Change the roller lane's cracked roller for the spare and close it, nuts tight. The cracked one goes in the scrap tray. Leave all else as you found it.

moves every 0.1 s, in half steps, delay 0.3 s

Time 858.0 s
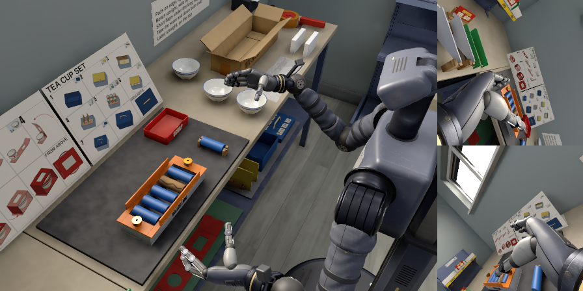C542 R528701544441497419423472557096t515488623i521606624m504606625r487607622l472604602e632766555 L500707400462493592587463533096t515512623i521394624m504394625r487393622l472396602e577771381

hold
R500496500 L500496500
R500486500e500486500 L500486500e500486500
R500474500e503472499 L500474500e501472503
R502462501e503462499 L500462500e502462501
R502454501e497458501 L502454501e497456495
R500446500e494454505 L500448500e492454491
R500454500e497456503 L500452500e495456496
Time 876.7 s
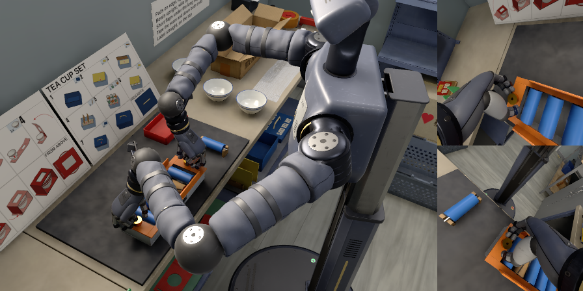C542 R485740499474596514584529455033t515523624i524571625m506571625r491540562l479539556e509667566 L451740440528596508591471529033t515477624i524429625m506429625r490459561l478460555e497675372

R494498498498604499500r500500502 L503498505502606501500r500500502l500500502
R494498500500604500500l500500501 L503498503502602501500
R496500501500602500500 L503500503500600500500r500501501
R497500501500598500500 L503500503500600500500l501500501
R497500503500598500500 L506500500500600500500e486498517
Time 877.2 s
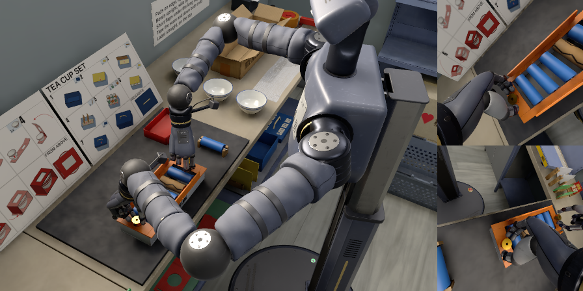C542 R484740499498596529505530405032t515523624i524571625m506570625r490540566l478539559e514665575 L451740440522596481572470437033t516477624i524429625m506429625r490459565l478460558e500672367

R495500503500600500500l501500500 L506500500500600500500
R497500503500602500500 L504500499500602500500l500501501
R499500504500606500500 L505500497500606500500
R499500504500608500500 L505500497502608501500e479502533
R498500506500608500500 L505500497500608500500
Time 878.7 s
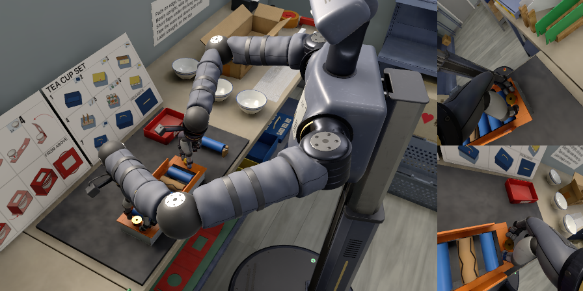C542 R484742500504598479484521596032t515523624i524571625m506570625r490541566l479539559e508678560 L452742440483598512420479556032t516477624i524430625m506429625r490460566l478461560e486671391

R500500500500500500500t500502500i500499500 Lt499499500i499500501m500502500
Rt500505500i500496500m500496500 L500500500500498500500t499495500i500504500m500505500
R500500500500498500500t500505500 L500500500500496500500i500504500m500505500
Rt500505500i500496500m500496500 Lt500496500i500505500m500505500
R500500500500498500500t500499500i500496500m500496500 L500500500500498500500t500501500i500504500m500505500
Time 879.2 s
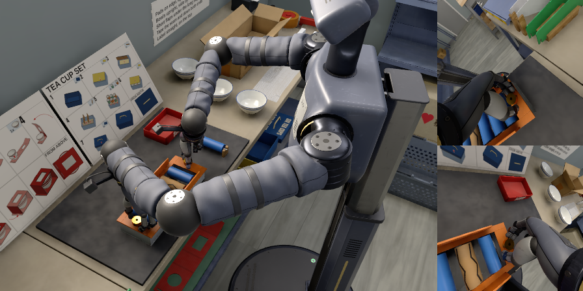C542 R484742500503598480486520597031t515524624i524570625m506570625r490541566l479539559e508678559 L452742439484598512422480559031t515476624i524430625m506430625r490460566l478461560e486671391

R500500500500496500500i500496500m500499500 L500500500500496500500i500505500m500501500
Rt500502499i500501500 Li500505500
R500500500500484500500t501509498i499498499m500497499r500500499l500500499 L499500502500484500500t501496500i499501500m500502499
R498500499500466500500t501515496i499494498m500494498r500500497l500500497 L499500502500466500500t501490498i499503499m500506498r500500498l500499498
R498500499498436499500t501518495i499491497m500492497e504472522 L501500504499436502500t502484496i499506497m500509497r500500497l501500497
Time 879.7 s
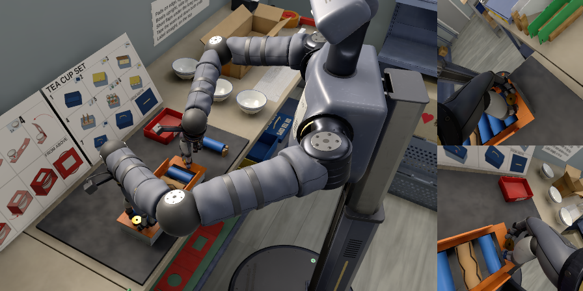C542 R484742500503598480484520597025t515526625i524565625m506566625r490541566l479539559e508677560 L452742439484598512420480556024t514475625i524437626m506435626r490460566l478461560e486671391

R496500499498406499500r500500497l501500497 L501500504499406502500t501488497i499506498m500508497r500500497l501499497
R494500498500390500500i499492498r500500497e512460542 L500500506502390501500t501489497r500500497l501499497e516510467
R497498497500386500500l501501498 L498500506502386501500r500500497
R497498495500386500500r500500497l500500498e523468547 L498500506500386500500t500488497i499506498r500500497l500500498
R497500495500386500500 L496500505500388500500i499507498m499508497r500500497l500500498
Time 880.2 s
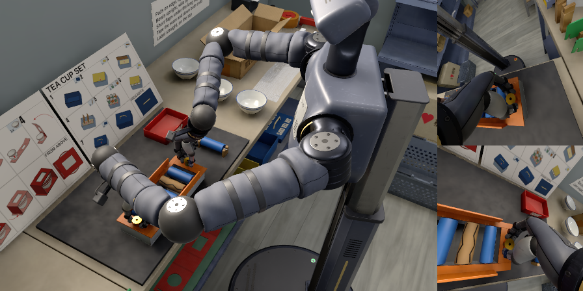C542 R484742499515598485433521571021t515529624i524564625m506564624r490540562l479539556e509672564 L452742440479598500402479502021t515472624i524437625m506435625r490460563l479460557e487674389

R499500496500388500500r500501497l500500498e525466541 L495500503500388500500t500487496l500500498e529500448
R499498496498390499500 L495500503500390500500t500485496m499509497r500499498l500499498
R499500496498398499500e513460519 L495500503500398500500t501484496i498507498r500499498l500499498e515498471
R499500497498408499500r500501498l500501499 L496498501499408502500
R501498498498414499500e499464496 L496500499501414503500t500484495r499499499l500499499e523486465
